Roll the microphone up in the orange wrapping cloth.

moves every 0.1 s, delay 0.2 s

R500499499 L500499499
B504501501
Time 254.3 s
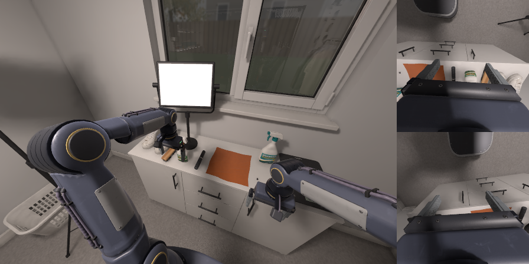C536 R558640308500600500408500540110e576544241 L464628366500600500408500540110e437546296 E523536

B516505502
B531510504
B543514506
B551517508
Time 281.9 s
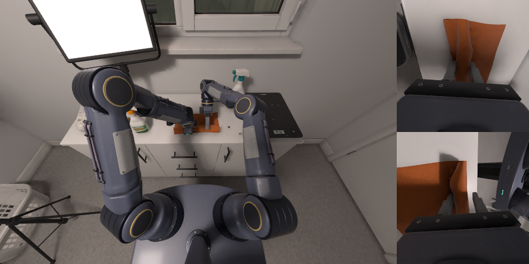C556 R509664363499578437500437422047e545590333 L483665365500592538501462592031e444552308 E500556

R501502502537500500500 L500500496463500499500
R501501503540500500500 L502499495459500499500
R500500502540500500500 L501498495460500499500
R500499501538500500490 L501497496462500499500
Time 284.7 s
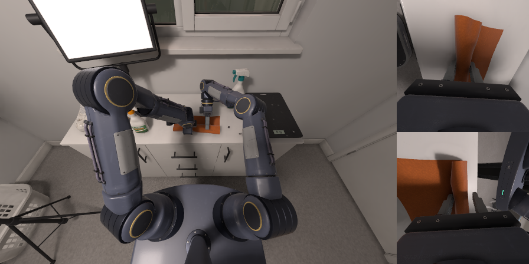C556 R509663363499577436500436423047e543594334 L483665365501592540501460592031e447550306 E500556

hold
hold
L501499498
hold
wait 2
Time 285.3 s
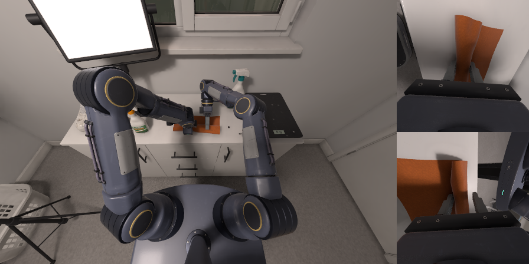C556 R509663363500577436500436423047e543594334 L483665365500592540501460592031e447550306 E500556

R500503499512500500500 L499499499489499500505
R500505500524500500500 L499500499477499500500
R500503501533500500500 L499500497467500500500
R500502502538500500500e523444469 L501500496462500499500
R500501502540500500500 L502498496459500499500
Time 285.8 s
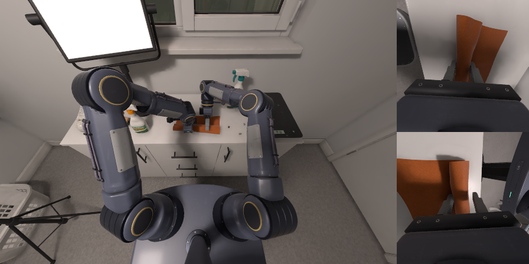C556 R509665363500589454500454411047e550578328 L482665364499598520500480598031e438558314 E500556

R500500502539500500500 L501498496460500499500
R500498502538500500490 L500497496462500499500
R499498501535500501480 L499495496465500500500
R498498499527500501500 L499494497473500501515
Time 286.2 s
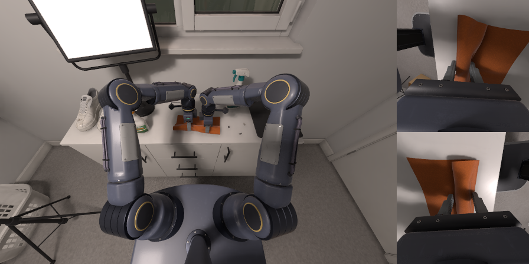C556 R509665364501599510499510401047e552557313 L483664363500593463500537593031e441580330 E500556

R499499498514499501500 L499496498486501501500
R499499499 L500498498
hold
L500499499500500500500
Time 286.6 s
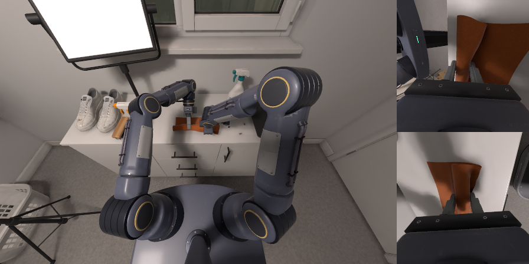C556 R509665364500591540500540409033e543550305 L483663363500577436501564577031e448593335 E500556

R500499499
R500499499496501500500 L500501499504500500500
R501500499485501500500 L500504500515500500500
R501500498474500500500 L500505500526500500500
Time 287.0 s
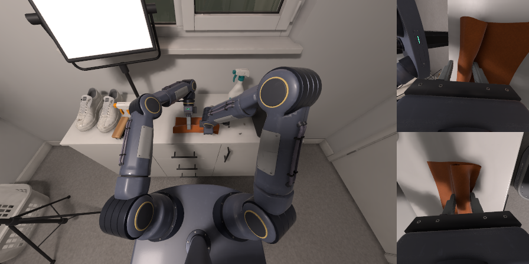C556 R509665364500592540500540408033e544550306 L483663363500577436501564577046e447592334 E500556

R500500497466500500500 L500504501534500500500e474445474
R499499496462500501500 L499502502539500500500
R498499496460500501500 L499500503540500500500
R499497496460500501500 L500499502540500500490
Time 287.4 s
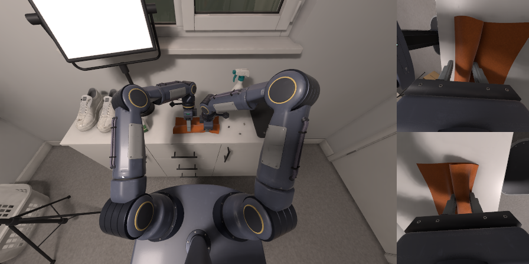C556 R509666364501600502499502400032e553564319 L483665363500596471501529596046e437571324 E500556

R500496496462500501500 L501499501538500500481
R500494497466500500515 L501498500534500499500
R500495497477500500500 L502498499523500499500
R500497497490500500500 L502498498
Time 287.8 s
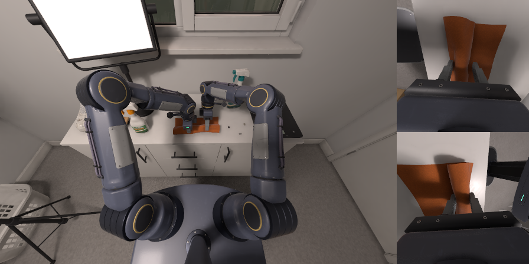C556 R509664363499585448500448415032e546588333 L482665365499596527501473596046e444552309 E500556

R501499498 L501499499502500500500
hold
hold
hold
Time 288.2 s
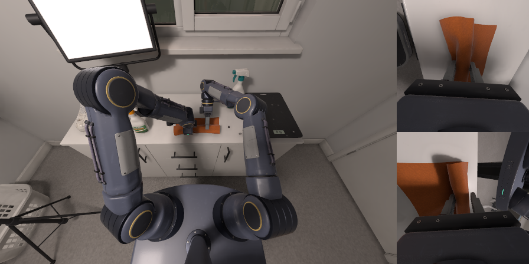C556 R509663363499577436500436423047e544593334 L483665364500592540500460592032e448550306 E500556

R500501500508500499500 L499499500493500500500
R500504500520500499500 L499499499481500500500
R500505501530500500500 L499500498470500500500
R500503501536500500500 L501500496464500499500
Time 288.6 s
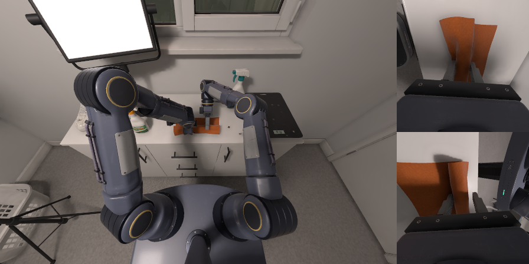C556 R509664363500585447499447415047e547586331 L482665365499596529501471596032e442553310 E500556

R500501502540500500500 L502499496460500499500
R500500502540500500500e508450464 L501498495459500499500
R500499502540500500481 L501497496460500499500
R500498501536499500500 L500495497465500500500
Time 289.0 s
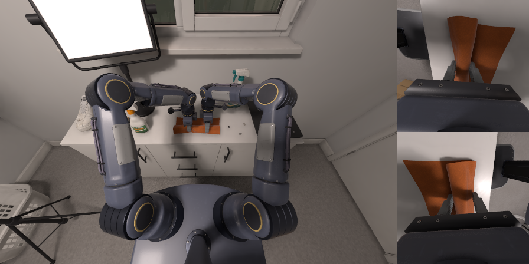C556 R509666364501600492499492400047e553562318 L483665364500598481500519598031e439572325 E500556

R498498500530499501500 L499494496470500501515
R498498499517500501500 L499496497482500501500
R499498499506500501500 L499499498493501501500
R501499499501500500500 L500499498
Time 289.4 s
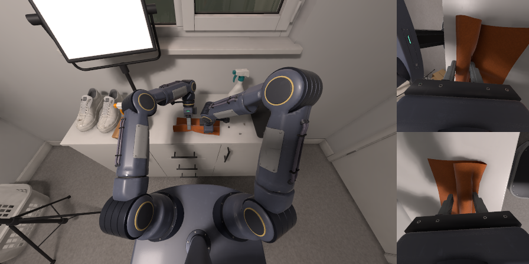C556 R509666364500592539500539408037e542550305 L483663363501578437500563578031e447593335 E500556

R500500499
hold
R500499500498500500500 L499500499502500500500
R501500500488501500500 L500502500513500500500
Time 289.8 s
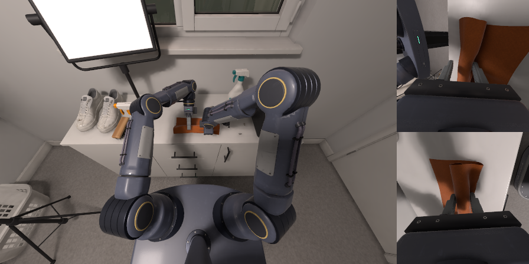C556 R509665364500591541500541409033e541550305 L483663363500576435501565576046e448594335 E500556

R501500499476501500500 L500505501525500500500
R500500497467500500500 L500504501533500500500e475446475
R499499496463500501500 L500502501537499500500e478446469
R498499495460500501500 L500500502539500500500
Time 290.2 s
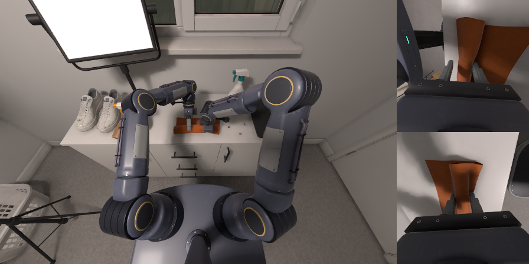C556 R509666365501598518499518402032e552558314 L483665363499590456501544590046e440578328 E500556

R499497495459500501500 L500499502540500500500
R499496496462500501500 L500499502538500500481
R500495497465500501500 L501498501535500499500
R500495497474500500515 L502498499526501499500
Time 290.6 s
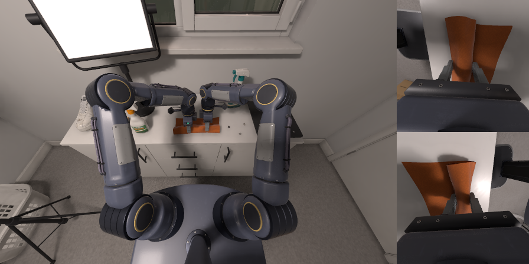C556 R509664363499590456499456410032e549580329 L482665365499598518500482598046e440556313 E500556

R501497497487499500500 L502498498512501499500
R500498498
hold
hold
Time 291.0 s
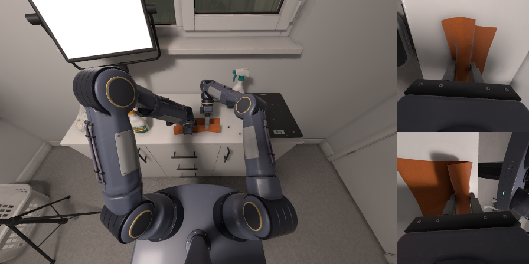C556 R509663363499576436500436424033e543593334 L483665364501592540501460592033e448550306 E500556

hold
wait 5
R500499498
hold
hold
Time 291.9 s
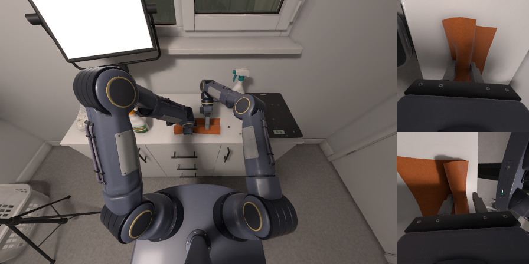C556 R509663363499576435500435424047e543593334 L483665365501592540501460592033e448550306 E500556

hold
R500496500512501499520 L499499499489499500500
R500493500523501499539 L499497499477499501500
R500492501533500500500 L499496497466500500500
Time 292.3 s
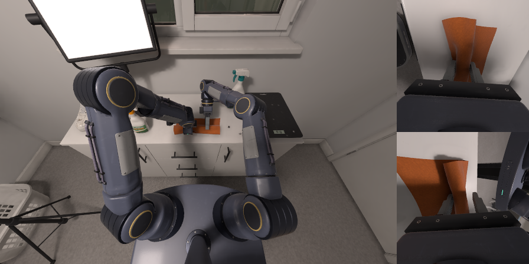C556 R508663363499580440499440420047e544590333 L483665365500594535500465594033e445551307 E500556

R500494501538500500500 L501496496461500499500
R501495502541500500500 L502495496459500499500
R501497502543500500500e507449458 L502495495459500499495
R500498502541500500500 L501495496461500499500
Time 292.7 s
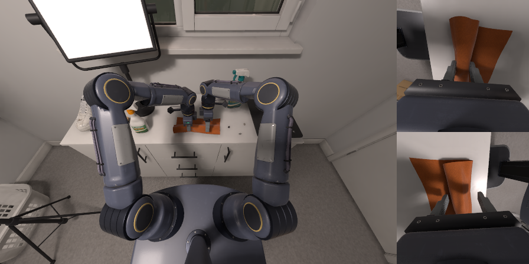C556 R509661364501599489499489401085e553563318 L483663364499599483500517599031e438567322 E500556

R499498501535499500500 L500496497467500499500
R498500500529499500500 L499498497473500500500
R498500499520499501500 L499499497482500500500
R498499498 L500499497492500500500
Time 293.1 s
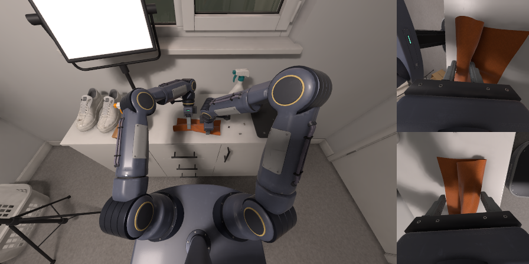C556 R509661365501592540500540408086e545548303 L483662363500579439500561579031e446590334 E500556

hold
hold
hold
hold
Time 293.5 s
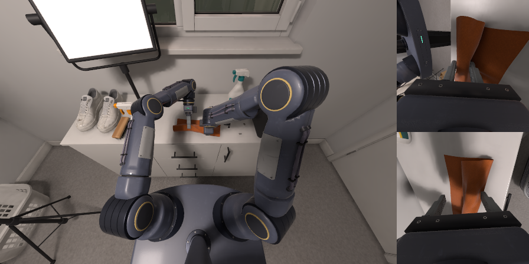C556 R509660364500588547500547412086e540547300 L483662362500574433500567574031e448594335 E500556

R500506495497500500475 L500501500
R500512492495500500460 L500503500
R500512493495500500460
R500508496497500500460 L500501499500500501515
R501504499499500500460
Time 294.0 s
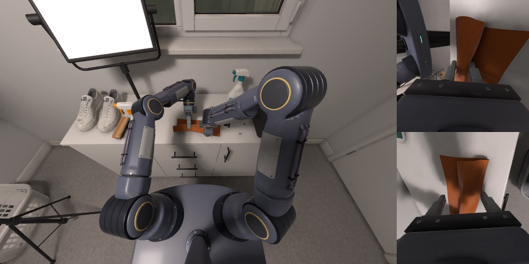C556 R509664362500591542500542409077e541548303 L483663363500574433501567574031e449595335 E500556

R500501499500500500461
R500499499 L499499499500500500500
hold
hold
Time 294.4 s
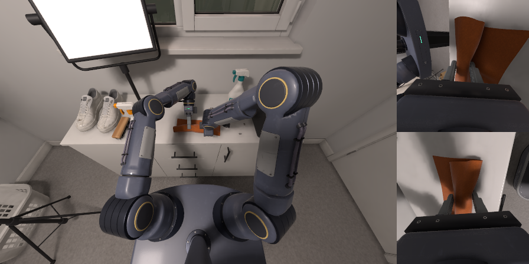C556 R509665362500591541500541409034e541549304 L483663363500574433500567574045e449596335 E500556

R500499499498500500500 L501499499502500500500
R501499500488501499500 L501498499512500500500
R501499500478501499500 L500496500522500500524
R501499499469500500500 L499496501531500500500
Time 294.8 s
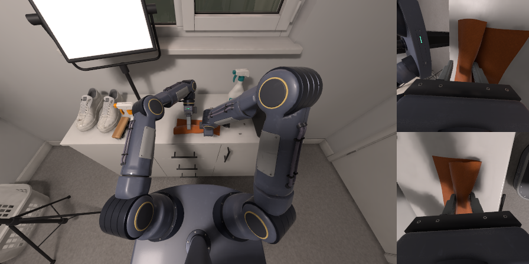C556 R509665362501594535499535406033e545551306 L483663363500578438500562578046e447591334 E500556

R500501498462500501500 L500496501537500500500
R499502497460500501500 L500497502539500500500e480444463
R499501497460500501500 L499500502539500500500
R500500497460500501500 L500501502539500500490
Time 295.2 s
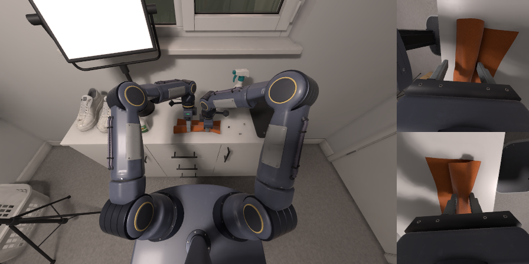C556 R509664363501600493499493400030e553566320 L483662364500597477500523597070e438566321 E500556

R500500497463500501500 L501503501535500500500
R500499498469499500500 L502504500530501499500
R500499498481499500500 L502503499518501499500
hold
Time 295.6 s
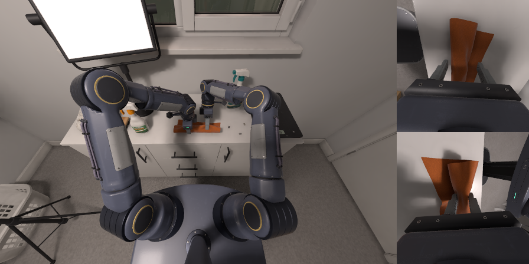C556 R509663363499582442499442418026e544591333 L482663365499595530500470595065e444551307 E500556

R500500498499500499500
R500500499500500499500
hold
hold
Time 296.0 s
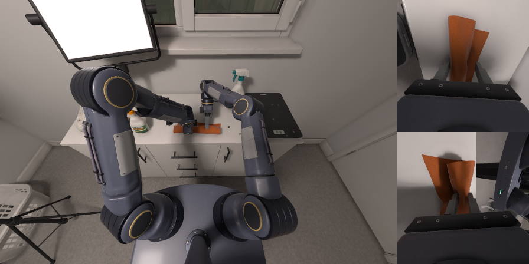C556 R509663363499574433500433426024e542595335 L483664365501592540501460592060e448549305 E500556

hold
R500499499500500500522 L499505496493500500490
L499510493487500500467
L500508494489500500500
